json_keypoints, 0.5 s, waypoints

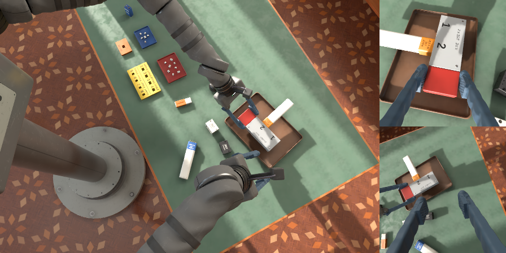R 729 -13 277, 46 32 -82, 46 -88 -9, 54. L 730 193 51, 58 -36 -73, -62 -78 -11, 54. Camera 566 -124 1055, -4 25 -97, 99 11 -1
{"right": {"points": [673.4, -51.5, 375.6, 712.2, 20.0, 280.0, 746.2, -45.1, 273.5]}, "left": {"points": [660.5, 235.9, 139.1, 707.0, 164.1, 47.2, 752.7, 221.6, 55.2]}}

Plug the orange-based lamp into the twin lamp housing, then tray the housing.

{"right": {"points": [673.4, -51.6, 375.9, 712.2, 19.9, 280.3, 746.2, -45.2, 273.8]}, "left": {"points": [660.0, 236.2, 117.8, 710.7, 167.8, 27.3, 750.2, 217.7, 34.5]}}
